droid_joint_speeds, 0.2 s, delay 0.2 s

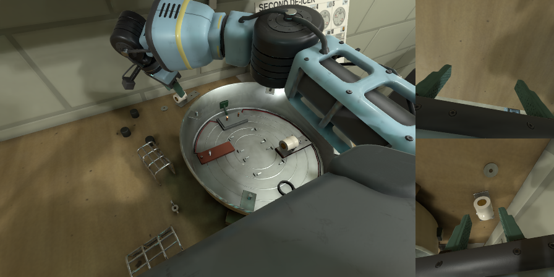R joints 126 8 -102 57 -102 94 114, 667 -141 71, 19 -39 -90, 91 42 1, 48. L joints 42 101 3 128 109 -96 38, 342 412 149, 0 -1 -100, 0 -100 1, 110. Torso joints 376. Base. Head -26 52. Camera 193 -32 412, 56 -27 -78, -43 -90 0

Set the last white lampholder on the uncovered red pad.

[-0.09, -0.01, -0.03, -0.02, -0.04, -0.08, 0.03, 0.57, -0.01, 0.00, 0.00, 0.00, 0.00, 0.00, 0.00, 0.00, 0.000, 0.000, 0.000, 0.00, 0.00, 0.00]
